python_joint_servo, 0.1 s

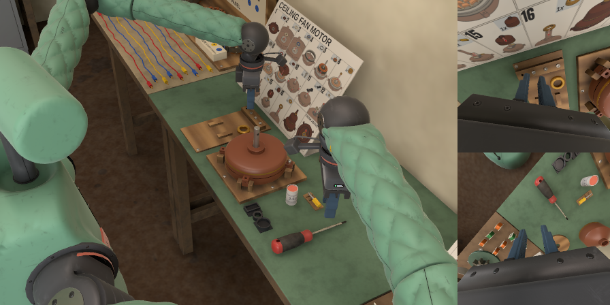R joints 120 54 -100 127 -67 91 -77, 574 -194 199, 0 0 -100, 52 86 0, 30. L joints 119 60 -119 112 101 -81 16, 710 357 61, 0 0 -100, -51 -86 0, 18. Torso joints 444. Camera 59 -757 963, 35 68 -65, 89 -46 -1
right.servo_j([2.099, 0.940, -1.740, 2.209, -1.176, 1.594, -1.352])
right.gripper.move(0.030)
left.servo_j([2.074, 1.048, -2.079, 1.951, 1.771, -1.422, 0.284])
left.gripper.move(0.018)
torso.move(0.444)

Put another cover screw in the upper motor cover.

left.servo_j([2.048, 1.049, -2.083, 1.955, 1.750, -1.400, 0.290])
